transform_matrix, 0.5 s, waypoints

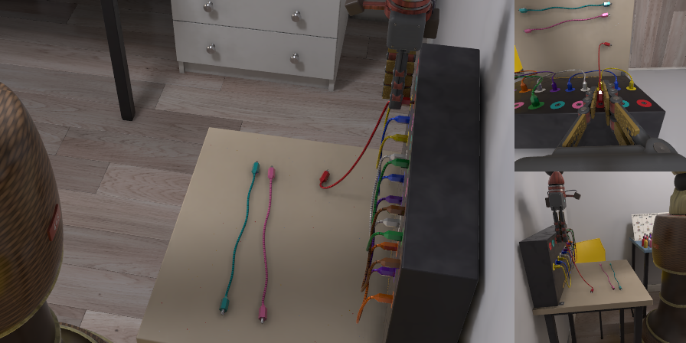R 756 192 1023, 2 -1 -100, 11 99 0, 12. Camera 603 -798 1878, -5 68 -73, 100 7 -1
matrix: -0.994 0.107 0.016 0.756 0.107 0.994 -0.006 0.192 -0.017 -0.004 -1.000 1.023; gripper: 0.012

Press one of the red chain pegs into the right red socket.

matrix: -0.994 0.108 0.027 0.769 0.108 0.994 -0.006 0.191 -0.027 -0.003 -1.000 1.026; gripper: 0.007
